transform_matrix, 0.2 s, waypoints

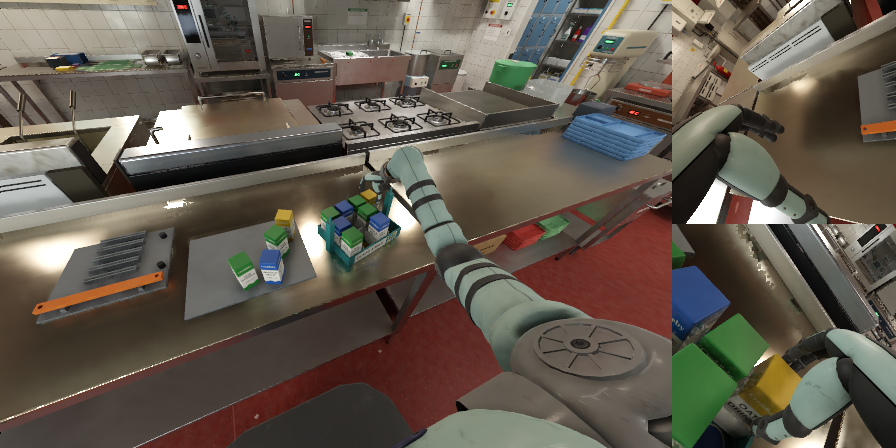R 624 -376 99, 2 -1 -100, 97 26 2, 57, tips 10 5 104, 18 74 106, 3 74 105. L 420 504 335, 0 0 -100, -77 -64 0, 81, tips 13 10 103, 18 -89 104, 3 -90 105. Base. Head -22 41. Camera 109 -31 568, 65 -28 -71, -37 -93 3
right matrix: -0.261 0.965 0.018 0.624 0.965 0.261 -0.008 -0.376 -0.012 0.015 -1.000 0.099; gripper: 0.057; thumb: 0.010 0.005 0.104; index: 0.018 0.074 0.106; middle: 0.003 0.074 0.105
left matrix: 0.640 -0.768 0.000 0.420 -0.768 -0.640 0.001 0.504 -0.001 -0.001 -1.000 0.335; gripper: 0.081; thumb: 0.013 0.010 0.103; index: 0.018 -0.089 0.104; middle: 0.003 -0.090 0.105
base: 0.000 0.000 0.000
head: -0.384 0.716

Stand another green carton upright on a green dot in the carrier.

right matrix: -0.261 0.965 0.018 0.624 0.965 0.261 -0.008 -0.376 -0.012 0.015 -1.000 0.103; thumb: 0.012 0.006 0.105; index: 0.018 0.073 0.106
left matrix: 0.640 -0.768 0.000 0.420 -0.768 -0.640 0.001 0.503 0.000 -0.001 -1.000 0.335
head: -0.381 0.716
